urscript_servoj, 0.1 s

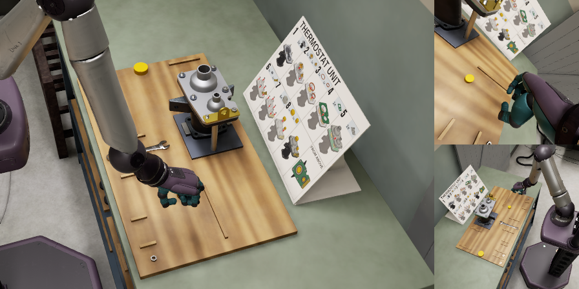R joints 27 43 -14 118 122 30 -155, 450 -233 918, 0 -12 -99, 100 1 0, 10, tips 18 29 106, 18 65 108, 6 43 74, -10 40 66, -21 39 59. Torso joints 782. Base. Camera 175 -1045 2104, 26 61 -75, 94 -35 5
servoj([0.4784, 0.7584, -0.2398, 2.0574, 2.1234, 0.5209, -2.7009])
rq_move(227)
set_thumb([0.018, 0.029, 0.106])
set_index([0.018, 0.065, 0.108])
set_middle([0.006, 0.043, 0.074])
set_ring([-0.010, 0.040, 0.066])
set_little([-0.021, 0.039, 0.059])
set_torso([0.782])
set_base([0.000, 0.000, 0.0000])

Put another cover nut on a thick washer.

servoj([0.6788, 0.9091, -0.2694, 1.9913, 1.9350, 0.6937, -2.6360])
set_thumb([0.018, 0.028, 0.106])
set_index([0.018, 0.066, 0.108])
set_base([0.000, 0.000, 0.0004])
